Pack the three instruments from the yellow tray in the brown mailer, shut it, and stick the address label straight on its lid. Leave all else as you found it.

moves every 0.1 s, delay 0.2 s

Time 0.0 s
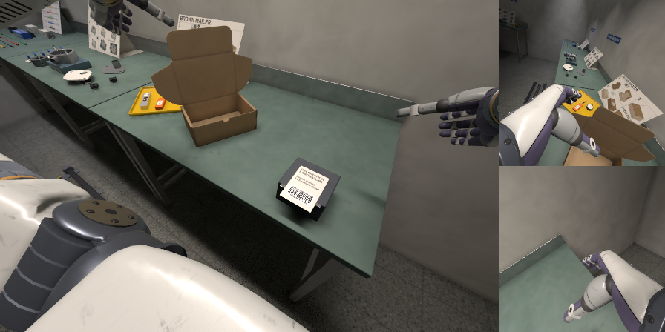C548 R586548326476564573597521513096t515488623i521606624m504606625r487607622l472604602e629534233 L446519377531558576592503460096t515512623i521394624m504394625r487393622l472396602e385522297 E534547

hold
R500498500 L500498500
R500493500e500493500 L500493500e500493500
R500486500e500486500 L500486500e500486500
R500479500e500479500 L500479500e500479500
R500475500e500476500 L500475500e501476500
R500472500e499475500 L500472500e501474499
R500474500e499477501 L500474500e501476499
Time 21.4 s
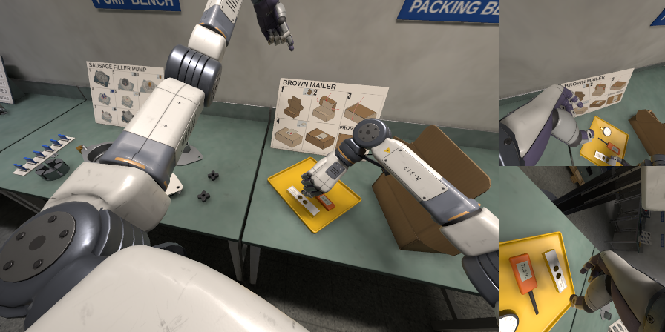C548 R549618338470584545441521422027t516518624i516576625m506543574r490540565l479539559e604580264 L532539410550571451476458413033t515486625i515420625m506457574r490460566l479461560e473539348 E534547

R501513498489513512500t500501500i500499500
R501511499490512510500t501506500i501494500m500500499r500500499l501500499
R501508500492510508500t500501500i500499500l501500500
R500505500495506505500r500501500
Rr500500501
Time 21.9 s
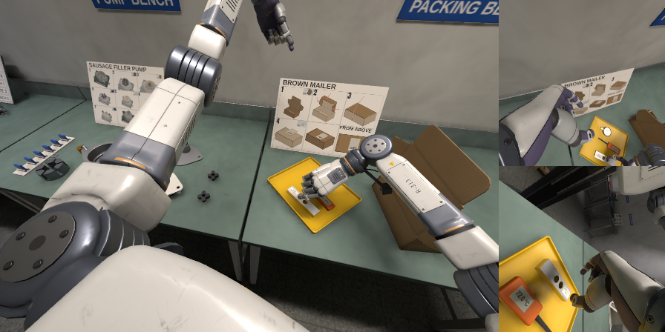C548 R549625337462585537423494436026t515519624i515575625m506543574r490540566l479539559e604589260 L532539410550571451476458413033t515486625i515420625m506457574r490460566l479461560e473539348 E534547

Rm500500501
hold
hold
R500511500r500500499
R500522500
R500530499
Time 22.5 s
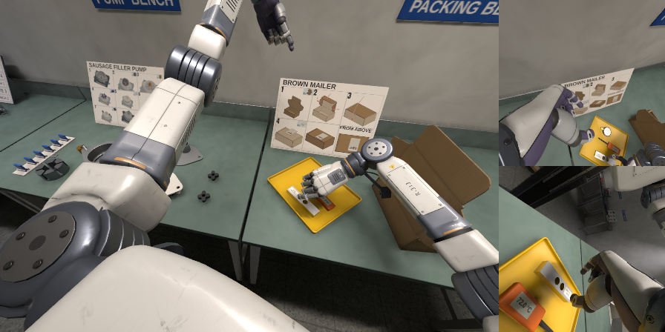C548 R549625337461585537422491438029t515517624i515577625m506543575r490540567l479539560e604589260 L532539410550571451476458413033t515486625i515420625m506457574r490460566l479461560e473539348 E534547

R500529500
R500525500
R500519500
R500510500
hold
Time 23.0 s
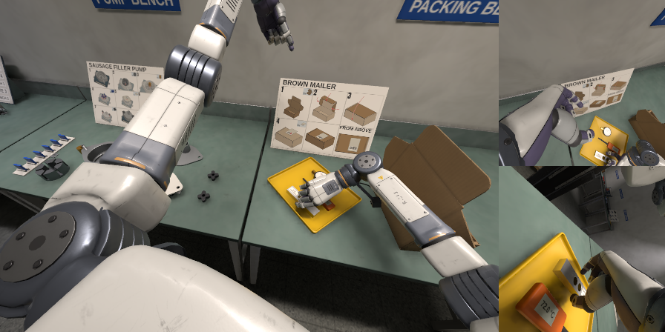C548 R549638337461585536422491438029t515517624i515577625m506543575r490540566l479539560e601594259 L532539410550571451476458413033t515486625i515420625m506457574r490460566l479461560e473539348 E534547

R500501500
Rt500506500i500495500
Rt500512500i500489500
Ri500489500
Rt501510500i501489500
Rt502506498i502493498m500500499r500500499l500500499
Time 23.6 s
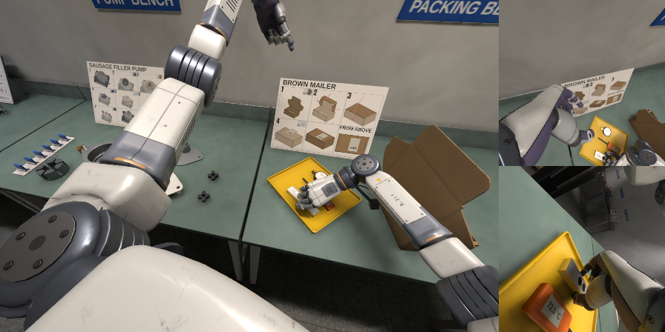C548 R549640337462585537422491438016t514525624i515569625m506543575r490540566l479539560e601595259 L532539410550571451476458413033t515486625i515420625m506457574r490460566l479461560e473539348 E534547

Rt503520493i503480493m500500497r500500497l500500498
Rt504529489i504472488l500500497
Rt503521493i503481493m500500497r500500497
R500497500t502520494i503481494m500500497r500500497l501501497
R500485500m500500497r500500497
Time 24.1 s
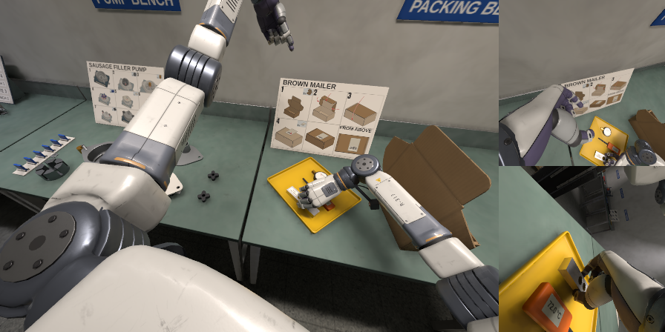C548 R549640336462585537422491438013t514527624i515566625m506544572r490540563l479539557e601595259 L532539410550571451476458413033t515486625i515420625m506457574r490460566l479461560e473539348 E534547

R500469500501500499500m500500497r500500497l501501498
R499454499504501495500t502522493i504479493m500500497r500500497l500500498
R499445496506503491500m500500497l500500498
R500440493507505489500t502526491i504475491m500500497r500501498l500500498e521476494
R503440491507506490500t503531489i504470488m500500497l500501498
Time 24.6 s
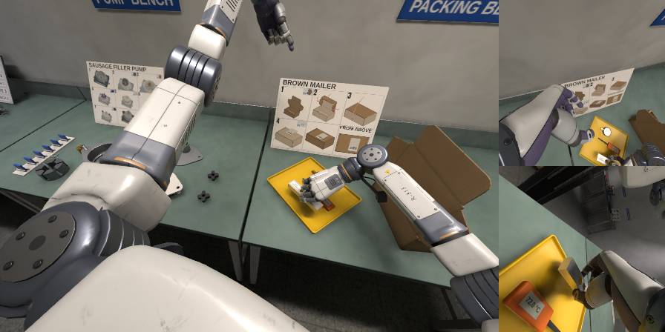C548 R549627336466585540421497439013t515527624i516566625m506544567r491540559l479540553e604591258 L532539410550571451476458413033t515486625i515420625m506457574r490460566l479461560e473539348 E534547

R507441490507506491500t504535486i505467485m500501498r499501499
R511442490507506492500t505538483i507463482m500501498r499501499
R516444488506506493500t506541479i507460478l500501499
R521446487506506494500r500501499
R527449486505506495500r500502499
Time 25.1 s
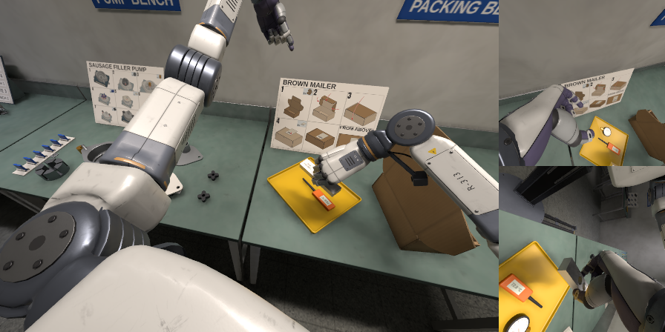C548 R553598332484584552417517448012t514528624i515566625m506545563r490541557l479541551e614577255 L532539410550571451476458413033t515486625i515420625m506457574r490460566l479461560e473539348 E534547

R531451485505506496500t506540480i508459478
R536455485504506498500
R540458486504506498500
R543463486503506499500
R546466486503506499500
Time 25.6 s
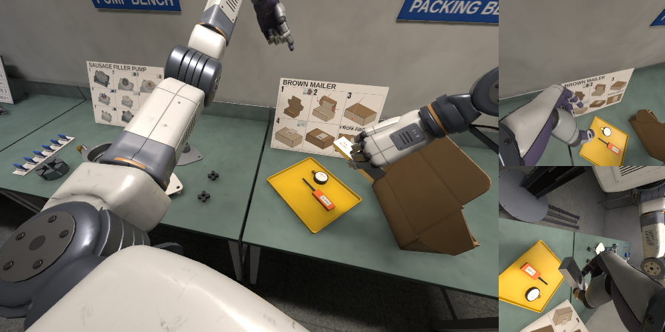C548 R568574326496580560413527459012t515529623i515567625m506545563r490543556l478542551e623564248 L532539410550571451476458413033t515486625i515420625m506457574r490460566l479461560e473539348 E534547

R550471486503505500500
R553475487503505500500
R555481487502505501500
R557485488502506502500
R558492489502506503500
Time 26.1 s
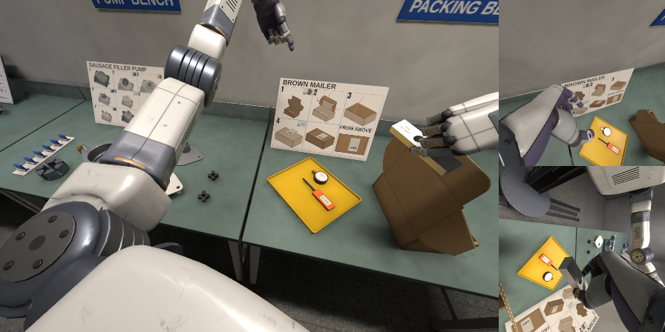C548 R595558318503576565410529469012t515529623i515567625m506545563r490543556l478542551e631556233 L532539410550571451476458413033t515486625i515420625m506457574r490460566l479461560e473539348 E534547

R558498490501506503500
R557507490500505504500
R556515492500504505500
R551527494500504505500
R545536496499504506500
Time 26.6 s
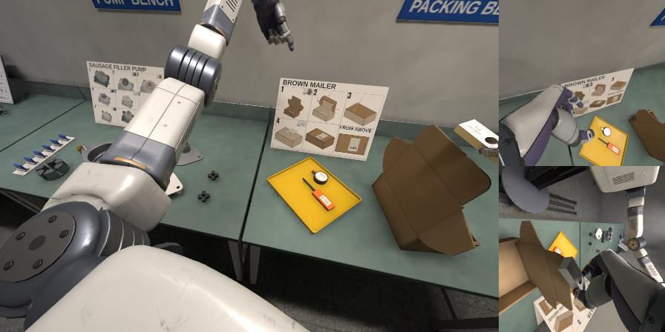C548 R624559313503575566405523478012t515529623i515567625m506545563r490543556l478542551e634557224 L532539410550571452476458413033t515486625i515420625m506457574r490460566l479461560e473539348 E534547

R534546499497503507500
R523552501497502507500
R510558504496500507500
R501558504496499507500t505539481
R491558506495498507500
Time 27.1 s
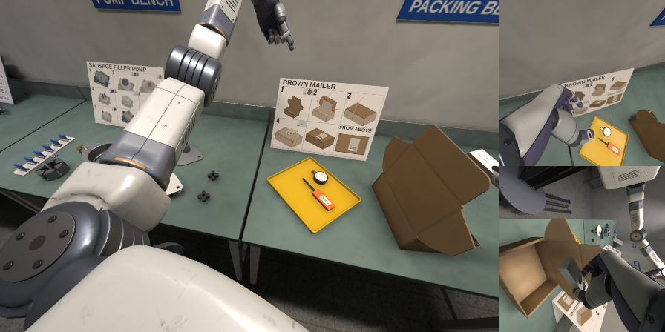C548 R639582313497578563402511481012t515529624i515567625m506545563r490543556l478542551e633566222 L532539410550571452476458413033t515486625i515420625m506457574r490460566l479461560e473539348 E534547

R486556506495497506500
R482556507494496506500
R482552506493494506500
R485543505493493506500
R490532503493494505500
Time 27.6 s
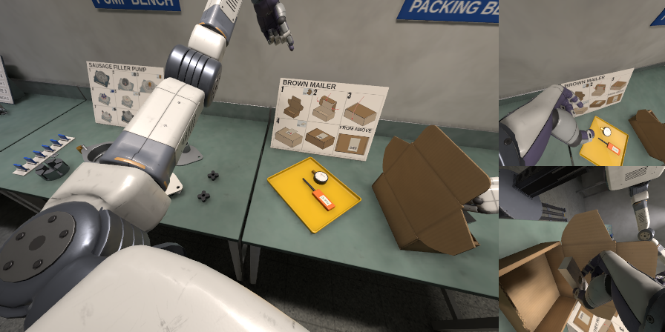C548 R633607315485582556403499476012t515529624i515567625m506545563r490543556l478542551e630575225 L532539410550571452476458413033t515486625i515420625m506457574r490460566l479461560e473539348 E534547

R496518502495496503500
hold
R500499500
hold
hold
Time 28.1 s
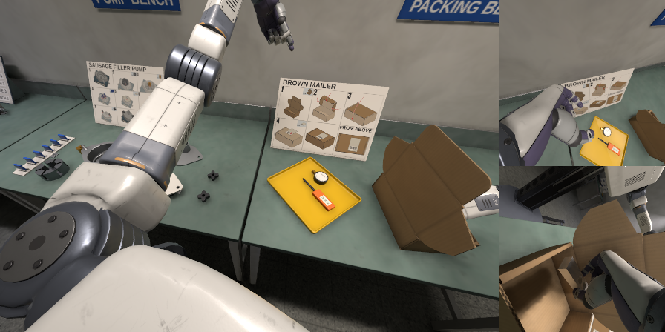C548 R629619316476585548405491469012t515529624i515567625m506545563r490543556l478542551e626579234 L532539410550571451476458413033t515486625i515420625m506457574r490460566l479461560e473539348 E534547

R500510500
R500522500
R500532500
R500533500
R499533499
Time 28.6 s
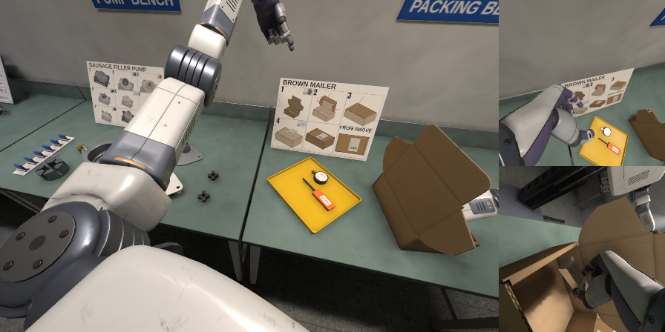C548 R630626316476585548405491469012t515529624i515567625m506545563r490543556l478542551e625581235 L532539410550571451476458413033t515486625i515420625m506457574r490460566l479461560e473539348 E534547

R500529499
R500522500
R500517500t503531487i506467485
R500509500t501511497i502488497
Rt500499500i500501500
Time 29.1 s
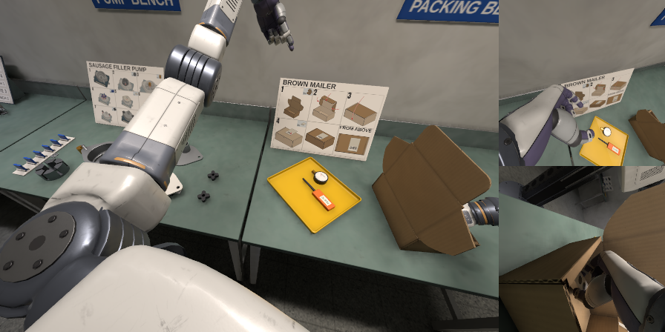C548 R629639316476585548405491469012t515529624i515567625m506545563r490543556l478542551e622585237 L532539410550571451476458413033t515486625i515420625m506457574r490460566l479461560e473539348 E534547

Rt500497500i500503500
R500500500t500496500i500505500
Rt500493500i500506500m500499505r500498504l500498504
Ri500504500m500498507r500499504l500499503
Rt501497500i500500501m500498507r500498507l501498505
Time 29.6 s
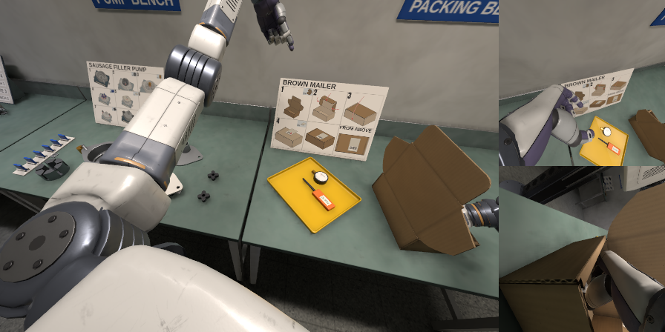C548 R629640316476585548405491469019t514524624i515571625m506545563r490543556l478542551e622586238 L532539410550571451476458413033t515486625i515420625m506457574r490460566l479461560e473539348 E534547

Ri500498500m500500506r500500504l500499503
Rm500501504r500500503
Rt501501501m500501503r500500502l500500502
Rr500499503
Rr500500502l501500502
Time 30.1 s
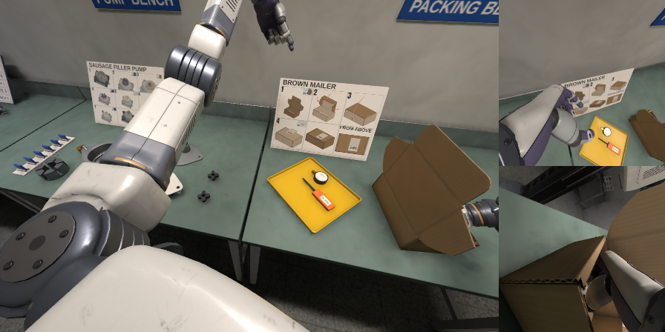C548 R629640316476585548405491469023t515520624i515572625m507543573r490541563l478539556e622586238 L532539410550571451476458413033t515486625i515420625m506457574r490460566l479461560e473539348 E534547

Rr500500501
R500493500r500500501l500500501
R500479500l500500501
R500461500
R500448500
R500447498503502498500
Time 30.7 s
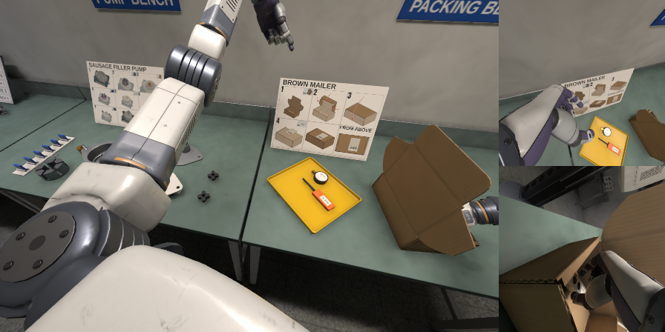C548 R629633316477585547405491469022t515521625i515572625m507543574r490540566l478539559e624584235 L532539410550571451476458413033t515486625i515420625m506457574r490460566l479461560e473539348 E534547

R501455494507505496500
R503466485511508493500
R506469476514510492500
R509468467515511491500
R510466459515510491500
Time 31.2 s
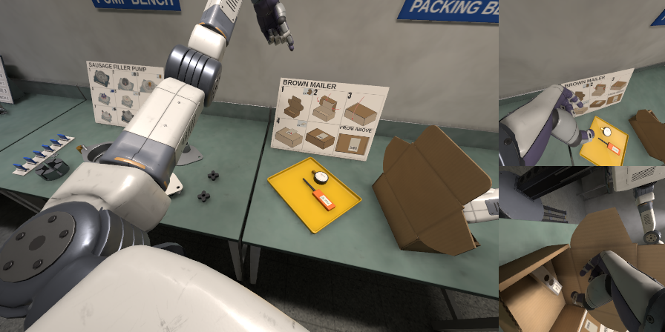C548 R631613313487581557403501476022t515521625i515572625m507543574r490540566l478539559e630579224 L532539410550571451476458413033t515486625i515420625m506457574r490460566l479461560e473539348 E534547

R509465454514509491500
R509466451514509491500
R506466451512508492500t500499499i500501500
R503466450511508492500
R497465452511508492500t500498500i500502500
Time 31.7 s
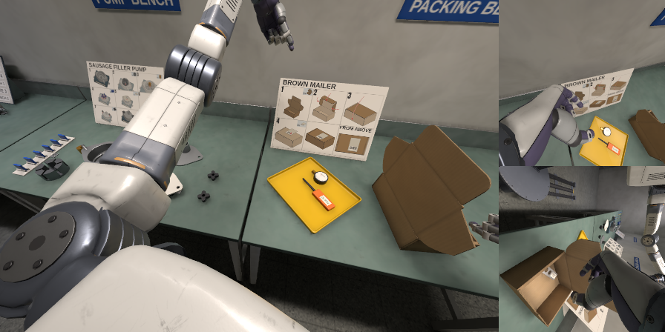C548 R636596293510564576402520496022t515521625i515572625m507543574r490540566l478539559e633573188 L532539410551571451476458413033t515486625i515420625m506457574r490460566l479461560e473539348 E534547

R489464454510509491500
R476466466509508491500t500498500i500502500
R461471484507508492500
R452481506504507494500t500498500i500502500
R450492525501505496500t500498500i500502500
